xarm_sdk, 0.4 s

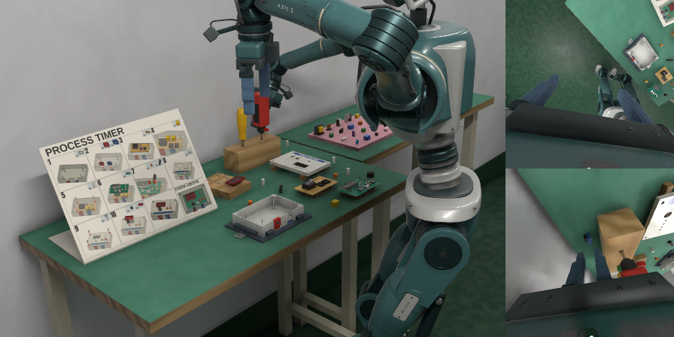R 554 -474 95, 25 44 -86, -85 53 2, 19. L 322 345 438, 0 0 -100, 0 -100 0, 110. Base. Camera -17 1566 818, 26 -89 -38, -96 -26 -4
right.set_servo_cartesian([554.0, -474.4, 95.3, 178.4, 30.2, -122.6])
right.set_gripper_position(145)
left.set_servo_cartesian([321.8, 344.8, 438.3, 180.0, 0.0, 0.0])
left.set_gripper_position(850)
base.move(0.0, 0.0, 0.0)

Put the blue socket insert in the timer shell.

right.set_servo_cartesian([556.7, -471.0, 90.8, 178.7, 30.3, -122.9])
left.set_servo_cartesian([321.4, 344.6, 438.4, 180.0, 0.0, 0.0])
base.move(0.1, 0.1, 0.0)
